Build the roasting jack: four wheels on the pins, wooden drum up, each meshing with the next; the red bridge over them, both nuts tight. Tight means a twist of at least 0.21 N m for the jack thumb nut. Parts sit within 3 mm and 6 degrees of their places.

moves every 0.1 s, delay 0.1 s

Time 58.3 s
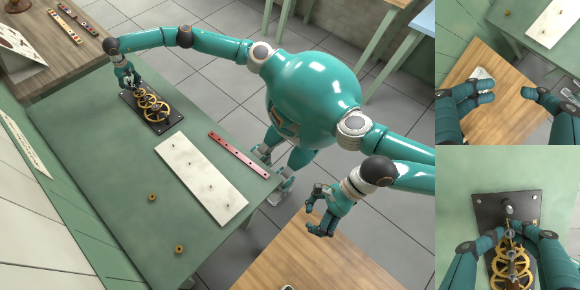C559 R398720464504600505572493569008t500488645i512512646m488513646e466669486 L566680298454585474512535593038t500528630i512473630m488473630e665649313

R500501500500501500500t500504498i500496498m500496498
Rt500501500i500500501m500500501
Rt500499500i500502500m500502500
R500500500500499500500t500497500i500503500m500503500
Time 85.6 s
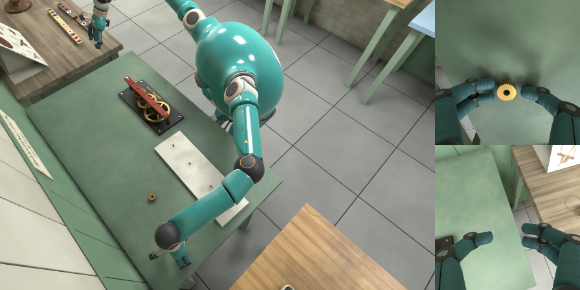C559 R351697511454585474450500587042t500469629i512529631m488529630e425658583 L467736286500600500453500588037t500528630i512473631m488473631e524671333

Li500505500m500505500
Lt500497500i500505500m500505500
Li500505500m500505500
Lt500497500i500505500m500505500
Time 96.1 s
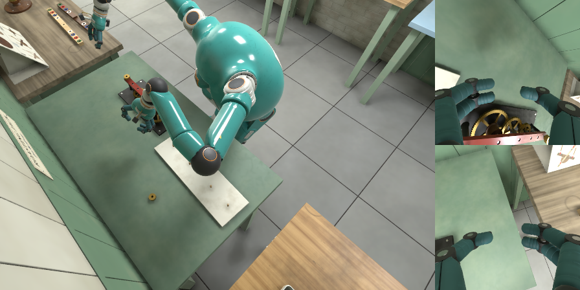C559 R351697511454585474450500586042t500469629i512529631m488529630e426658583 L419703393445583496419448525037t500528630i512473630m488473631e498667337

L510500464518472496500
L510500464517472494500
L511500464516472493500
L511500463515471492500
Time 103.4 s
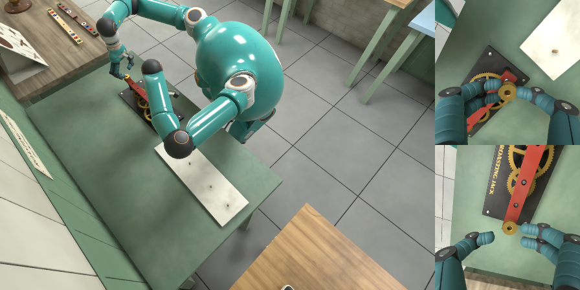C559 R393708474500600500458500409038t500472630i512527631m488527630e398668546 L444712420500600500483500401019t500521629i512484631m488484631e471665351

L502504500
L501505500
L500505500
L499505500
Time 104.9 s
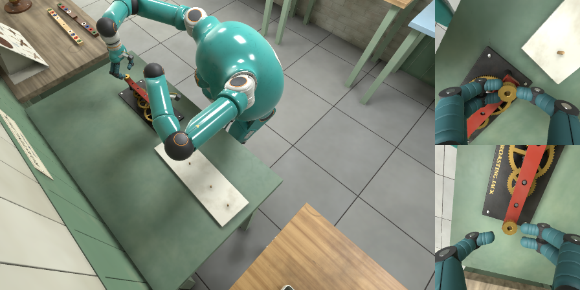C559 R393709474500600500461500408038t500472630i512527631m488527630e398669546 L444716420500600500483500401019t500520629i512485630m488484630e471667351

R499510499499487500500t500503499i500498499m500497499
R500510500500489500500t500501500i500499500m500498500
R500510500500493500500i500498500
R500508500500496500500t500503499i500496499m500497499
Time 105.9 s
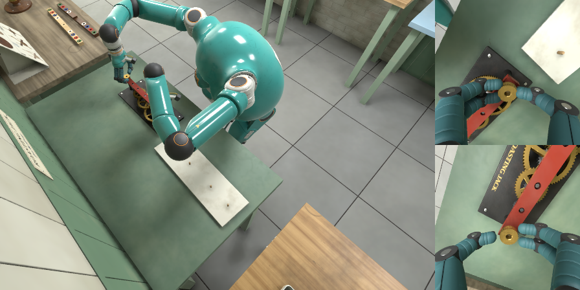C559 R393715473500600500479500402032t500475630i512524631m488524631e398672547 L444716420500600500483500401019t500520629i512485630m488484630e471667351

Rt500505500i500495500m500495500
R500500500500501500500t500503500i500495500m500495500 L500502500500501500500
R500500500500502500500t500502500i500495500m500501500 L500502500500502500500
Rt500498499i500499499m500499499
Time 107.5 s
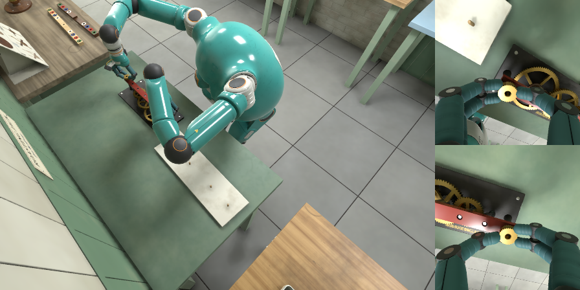C559 R392715473500600499415500552020t500481628i512517630m488518630e399667547 L444716420499600500409499542019t500520629i512485630m488484630e470673351

R501501502500555499500 L501503500499554500500
R502501502500555499500 L501503500500553500500
R502500502501555499500 L501502501499554500500e501496499
R502500501501555499500 L501502500499554500500e502491499
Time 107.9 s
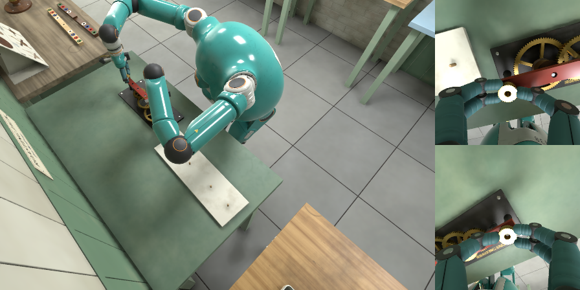C559 R392715473500600499491501600020t500480628i512516630m488517630e399666547 L444717420499600501476499597018t500520629i512485630m488484630e470673351

R502501501500555500500 L502502500499554500500
R502501501500555500500e501495500 L502503500499554500500
R502501501500555499500 L502503500499554500500
R502500501500555499500 L501502500500554500500e502497499
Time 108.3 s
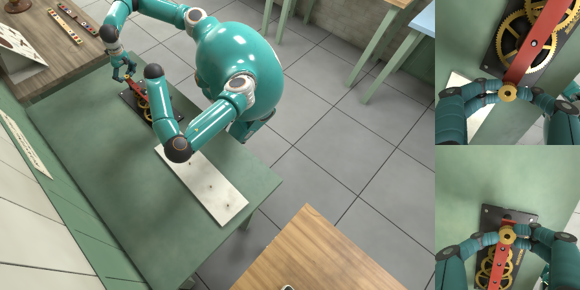C559 R392715473500600500567501574020t500479628i512516630m488517630e399664548 L444717420499600500553500585018t500520629i512485630m488484630e469674351

R501500500500555499500 L501502500499554500500e503492498
R501501500501555499500 L502502499499554500500
R501501500501555499500 L501503499499554500500
R501501500500555500500 L501503499499554500500
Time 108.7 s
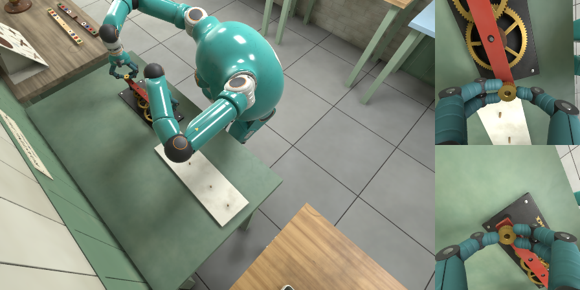C559 R392715473500600500599500512020t500479628i512516630m488517630e399663548 L444716420499600500595501531019t500520629i512485630m488484630e470672351

R501501501500555500500e502494502 L501502499499553500500e501501498
R501501501500555500500 L501503499499553500500e502493499
R501501500500555499500 L501503499499554500500
R500501500500555499500 L500502499499554500500e500503500
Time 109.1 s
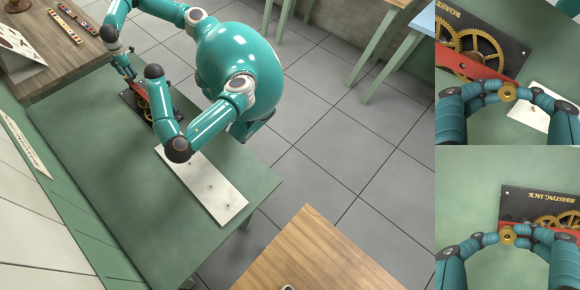C559 R393715473500600499576500435020t500480628i512516630m488517630e400661548 L444717420499600500589501455018t500520629i512485630m488484630e470672351

R500501501500542499500 L500502499499542499500
R500501501500521500500 L500502499500521500500
hold
hold
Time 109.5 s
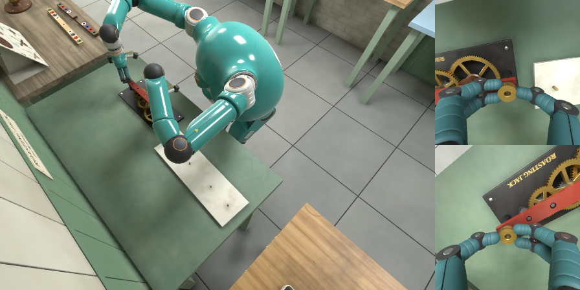C559 R393715473500600499526499403020t500480628i512517630m488518630e400660548 L444717420499600501549501413018t500520629i512485630m488484630e470673351

L500500500
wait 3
L500500500
hold
hold
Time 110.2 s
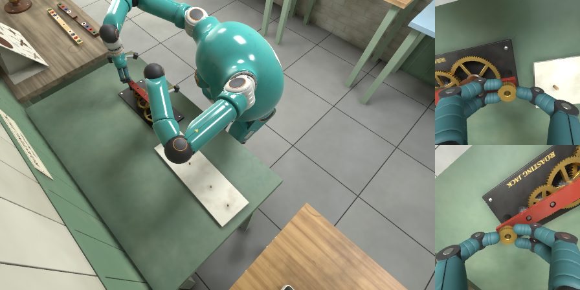C559 R393715473500600499526499403020t500480628i512517630m488518630e400660548 L444716420499600501549501413019t500520629i512485630m488484630e470673351

hold
Rt500504499
Rt500502500i500498499m500498500 L500502500t500497499i500503499m500503499
R500501500501499500500t500499500i500501500m500501500 L500503499500499500500t500501500i500500501m500500501
R500500500500498500500t500498500i500502500m500502500 L500499499500499499500t500502500i500498500m500498500
R500499500500494500500t500497500i500503500m500503500 L500495499500495499500t500503500i500497500m500497500
R500499500500476500500i500502500m500502500 L500495499500477500500t500503500i500497500m500497500
R500499499500457500500t500499500 L500497499500457500500t500502500
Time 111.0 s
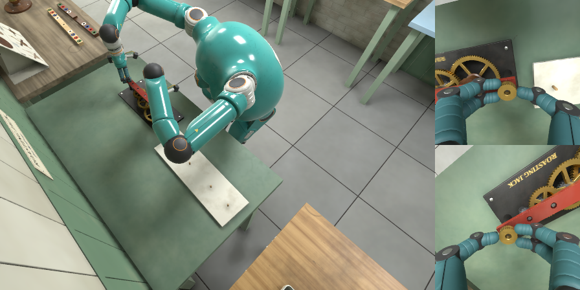C559 R392715473500600500534500406025t500478629i512519630m488520630e400660548 L444715420500600500556500417024t500523629i512482631m488481631e470672351

R500500499500447500500i500502500 L500500500500447500500t500501500m500499500e502490499
R500500500500445500500 L500500500500445500500t500499500
R500500500500445501500t500500501 L500500500501445500500t500499500i500500499
R500500500499446501500e499503501 L500500500501445500500i500499499m500499499
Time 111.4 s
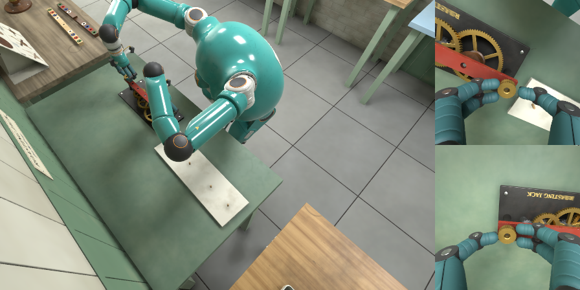C559 R393715473500600500590500457027t500477629i512521631m488521630e399663547 L444715420500600500598500481026t500524629i512480631m488480631e470669351

R500500500500446500500 L500500500501445500500
R500500500500445500500 L500500500501445500500i500498500m500499500e502491501
R500501500500445500500 L500500500500445500500
R500500500500445501500e500500501 L500500500500446500500
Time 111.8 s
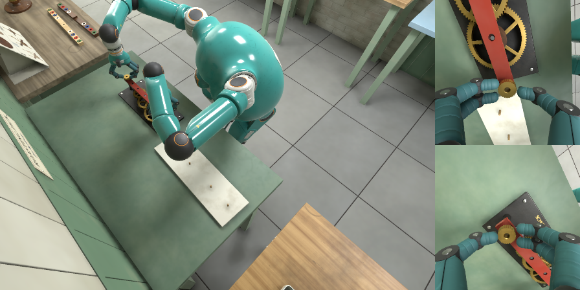C559 R393715473500600500593500537027t500477629i512521631m488521630e399664547 L444715420500600500581500559027t500523629i512479630m488479630e471665351

R500500500500445501500 L500500500501446500500
R500500500500445500500 L500500500501445500500e504490498
R500501500500446500500 L500500500501445500500
R500500500499446500500 L500500500500445500500
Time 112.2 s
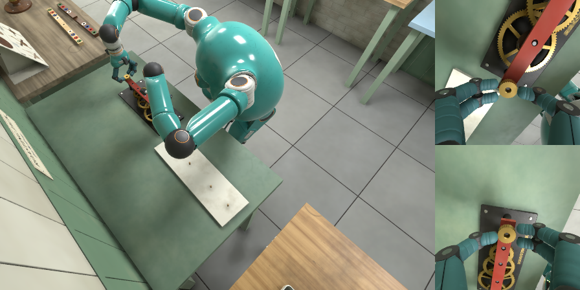C559 R392715473500600500536500593027t500477630i512521631m488521630e399666547 L444715420500600500512500599027t500523629i512479630m488479631e472662351

R500500500499445500500 L500500500500445500500
R500500500500445501500e500500501 L500500500501446500500e501492501
R500500500500445501500 L500499500501446500500
R500500500500445500500 L500500500501445500500e503491500
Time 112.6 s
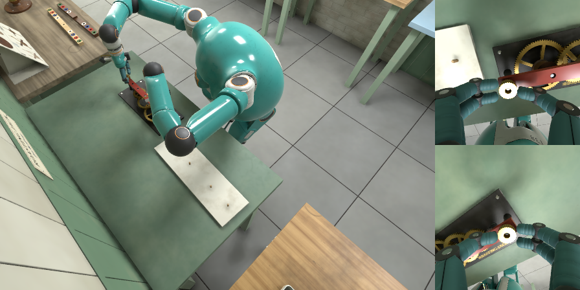C559 R392715473500600500456500590027t500477630i512521631m488521630e399667547 L444715420500600500436500577027t500523629i512479630m488479631e473659351

R500501500500445500500 L500501500500445500500
R500500500500446501500 L499500500500445500500
R500501500500446501500 L500500500501445500500e502492502
R500500500500445500500 L500500500501445500500
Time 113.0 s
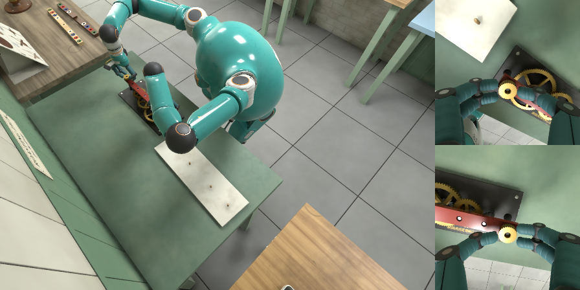C559 R392715473500600500404500530027t500477630i512521631m488521630e398669547 L444715420500600500400500504027t500523629i512479630m488479631e474655352

R500499500500445500500 L500499500501445500500e503491501
R500499500499445500500 L500499500501445500500
R500501500500445500500e500501500 L500500500500446499500i500500501e502489502
R500501500500445500500 L500500500500446499500
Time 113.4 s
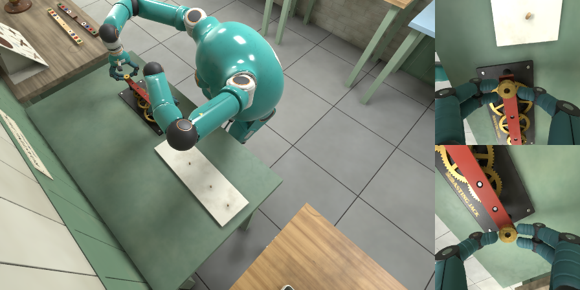C559 R392715473500600499409500459027t500477630i512521631m488521630e398670547 L444715420500600500422500437027t500523629i512479630m488479631e475652352

R500499500500445500500 L500500500501445500500
R500500500500449500500 L500501500501449500500
R500500500500468501500 L500500500500468500500
hold
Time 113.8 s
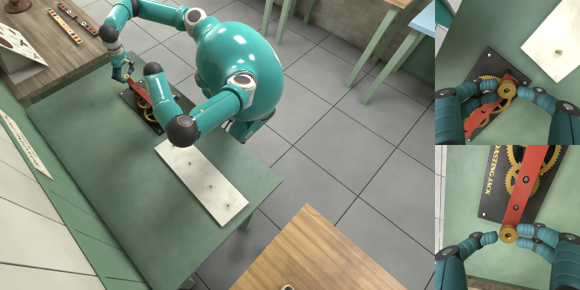C559 R392715473500600500466500406027t500477630i512521631m488521630e398672546 L444715420500600500490500400027t500523629i512478631m488479631e476649353

L500500500500498500500
hold
hold
Rt500505500i500496500m500496500 L500500500500501500500t500496501i500505500m500504500
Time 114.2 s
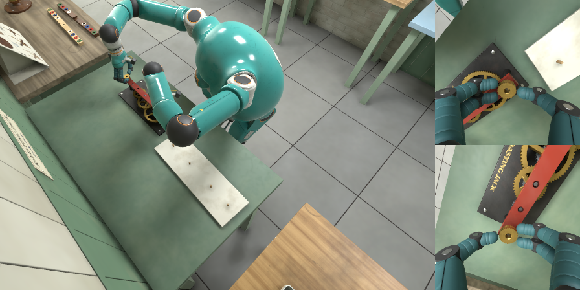C559 R392715473500600500476500403027t500477630i512521631m488521630e398672546 L444715420500600500501500400027t500523629i512478631m488479631e476649353

R500501500i500495500 L500501500t500495501m500505500
R500501500500501500500t500505500i500495500m500495500 L500501500500501500500t500495500i500505500m500505500
R500501500500505499500t500499500i500495500m500501500 L500501500500505500500t500501500i500501500m500502500
R500501500500524499500t500501499i500499499m500499499 L500501500500524500500t500499499i500502499m500502499
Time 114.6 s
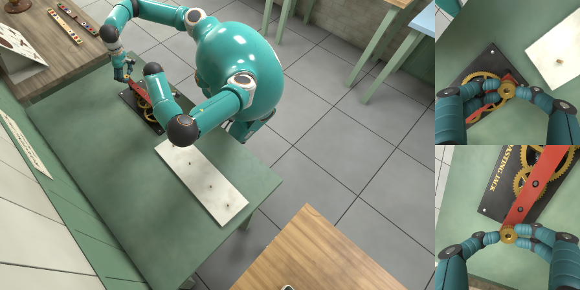C559 R392715473500600500472500404021t500480630i512518631m488519631e398672546 L444715420500600500497500400021t500520630i512482631m488482631e476649353

R500501500500544500500t500503497i500497498m500496498e501495501 L500501500500543500500t500496497i500504497m500503498e499504500
R500501500500553500500t500506497i500496498m500494498 L500501500499552500500t500494496i500505497m500505497
R500500500500554500500i500496498 L500500500499554500500
R500500501500555499500t500506498i500495498 L500500500500555500500t500494498i500506498m500506498
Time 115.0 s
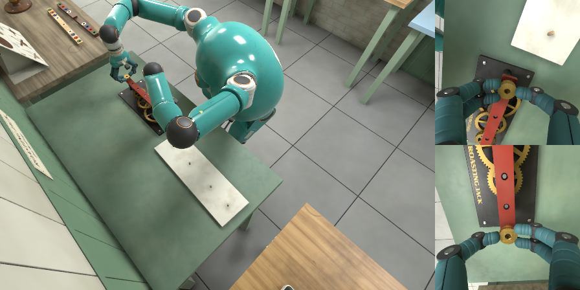C559 R393715473500600500422500438020t500481629i512517630m488518630e398671547 L444715420500600500440500420020t500520629i512483630m488482630e475651352

R500500501500555499500 L500500499500554500500
R500500501500555500500e501494501 L500500499499554501500e499505499
R500501501501555500500 L501500500499554500500
R500501501500555499500 L501500500499554500500
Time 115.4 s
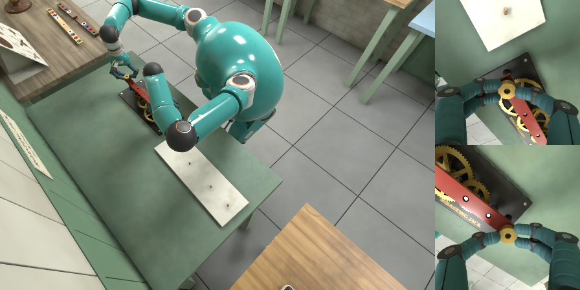C559 R392715473499600500403500525020t500481629i512518631m488518630e398669547 L444715420500600500400500498019t500520629i512483631m488483631e474655352

R500501501500555499500 L500501499500554500500
R500501501500555499500 L500501499500554500500e499508499
R500501501500555499500 L500501499499554500500
R500501501500555500500e501495501 L501501500499555501500
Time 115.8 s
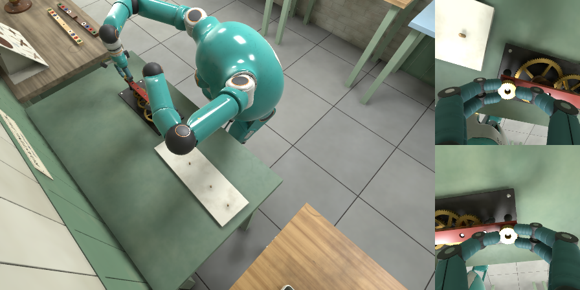C559 R392715473500600499444501583020t500481629i512517631m488518630e398668547 L444715420500600500423500564019t500520629i512484631m488483631e473658351

R501501502501555500500 L501501499500555500500e499506500
R501501501501554499500 L501501499500554500500
R501501501500554499500 L501501499499554500500
R501501501500555500500 L501501499499554500500
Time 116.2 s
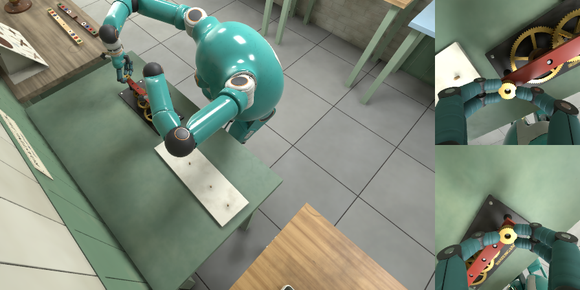C559 R392715473500600500532500595020t500480629i512517630m488517630e399666547 L444715420500600500504500600019t500520629i512484631m488483631e472662351

R501501501500555500500 L501501499500554500500
R501501501500555499500e501494501 L501501499500554500500e500506499
R501501501500555499500 L501501499499554500500
R501501501500555499500 L501501499499555500500
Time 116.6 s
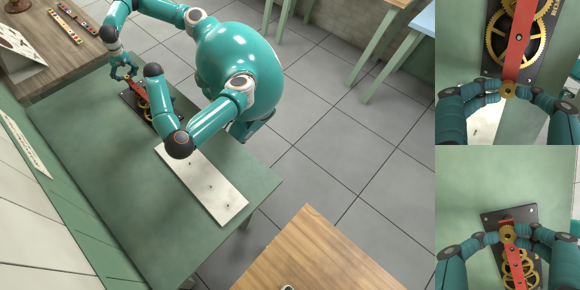C559 R392715473500600499587500550020t500480629i512517630m488517630e399664547 L444715420500600500568500573019t500520629i512484631m488483631e472665351

R501501500500554500500 L501501499500554500500
R501501500501554500500 L501501499500554500500e499507501
R501501500500555499500 L501501499499554500500
R501501500500555499500 L500501499499554500500
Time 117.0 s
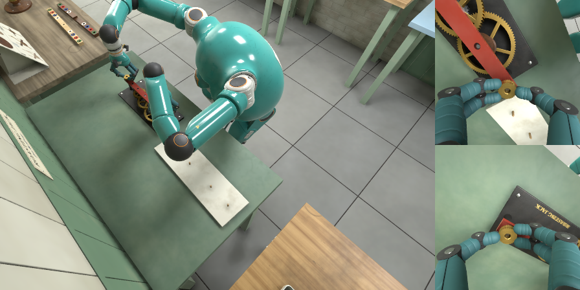C559 R392715473500600500596500471020t500480629i512517630m488517630e399663547 L444715420500600500600500501019t500520629i512483631m488483631e471668351

R501501500500555499500e501495499 L500501499499555500500
R501501500500555500500 L500501499500555500500
R501501500500551500500 L500501499500550500500
R500501500500532499500 L500501499499531499500e499502500
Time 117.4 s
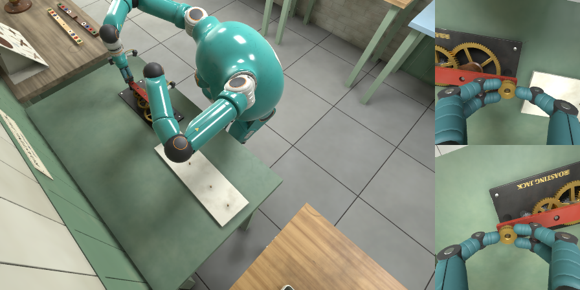C559 R392715473499600499544500410020t500480629i512517630m488518630e400661548 L444715420499600501570501428019t500520629i512483631m488483631e470672351

L500501499499512500500
L500501499500502500500
hold
Rt500504498i500496498m500496498 Lt500496498i500504498m500504498
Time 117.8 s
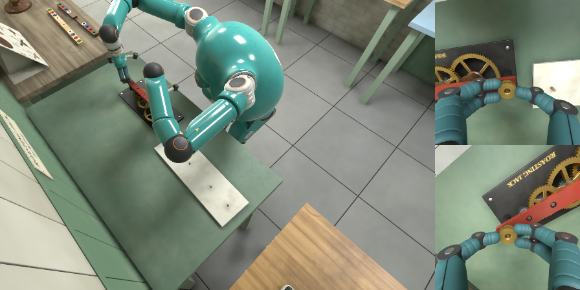C559 R392715473500600499527499404020t500481629i512517631m488518630e400661548 L444715420500600500555501416019t500519629i512483631m488483631e470672351

Rt500501499i500499499m500499499 Lt500499499i500502499m500502499
R500500500501499500500t500499500i500501500m500501500 L500501500500498500500t500501500i500499500m500499500
Rt500498500i500502500m500502500 L500500500t500502500i500498500m500498500
R500499499500495500500t500497500i500503500m500503500 L500499500500495500500t500503500i500497500m500497500
R500499499500476500500 L500499501500477500500m500497500
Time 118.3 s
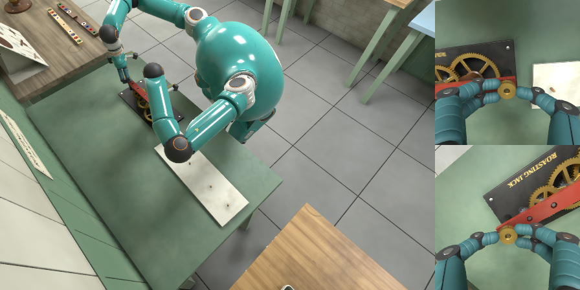C559 R392715473500600500528500404023t500479629i512519630m488519630e400661547 L444715420500600500557501418023t500521629i512481631m488481631e470672351

R500500500500456501500e501499500 L500500501500457500500t500501500i500497500m500497500
R500500500499447501500i500502500 L500500500500448500500i500498500
R500499500499446500500i500501500 L500500500501446500500m500499500e503490499
R500500500500446500500 L499500500501445500500
